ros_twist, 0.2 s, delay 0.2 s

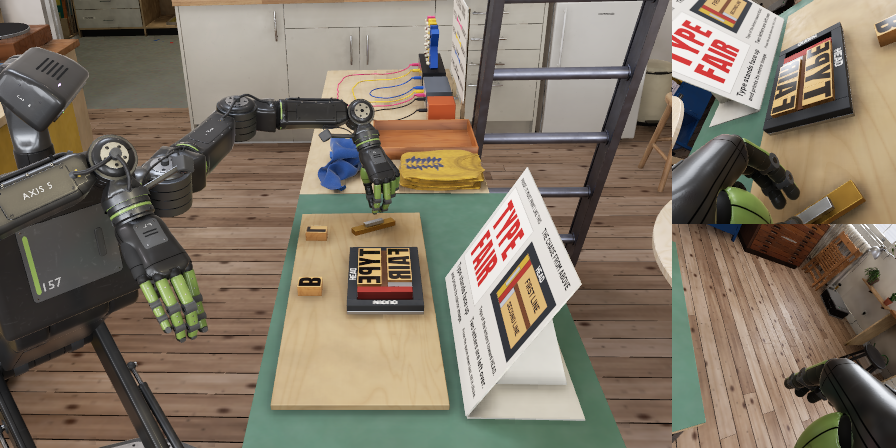R 423 29 265, 0 0 -100, 100 0 0, 96, tips 15 -12 123, 21 106 124, 4 106 125, -13 107 122, -28 104 102. L 109 715 73, 0 -1 -100, -97 24 0, 13, tips 15 -33 124, 24 -61 125, 6 -61 125, -10 -41 66, -21 -39 60. Base. Camera 1197 -317 828, -68 56 -47, 65 76 -3

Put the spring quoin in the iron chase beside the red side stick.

right_twist: {linear: {x: 0.000, y: 0.000, z: 0.000}, angular: {x: 0.00, y: 0.00, z: 0.00}}
right_gripper: {position: 0.096}
right_thumb: {thumb_x: 0.000, thumb_y: 0.000, thumb_z: 0.000}
right_index: {index_x: 0.000, index_y: 0.000, index_z: 0.000}
right_middle: {middle_x: 0.000, middle_y: 0.000, middle_z: 0.000}
right_ring: {ring_x: 0.000, ring_y: 0.000, ring_z: 0.000}
right_little: {little_x: 0.000, little_y: 0.000, little_z: 0.000}
left_twist: {linear: {x: -0.005, y: -0.012, z: -0.076}, angular: {x: 0.00, y: 0.00, z: 0.00}}
left_gripper: {position: 0.013}
left_thumb: {thumb_x: 0.000, thumb_y: 0.000, thumb_z: 0.000}
left_index: {index_x: 0.000, index_y: 0.000, index_z: 0.000}
left_middle: {middle_x: 0.000, middle_y: 0.000, middle_z: 0.000}
left_ring: {ring_x: 0.000, ring_y: 0.000, ring_z: 0.000}
left_little: {little_x: 0.000, little_y: 0.000, little_z: 0.000}
cmd_vel: {linear: {x: 0.000, y: 0.000}, angular: {z: 0.00}}
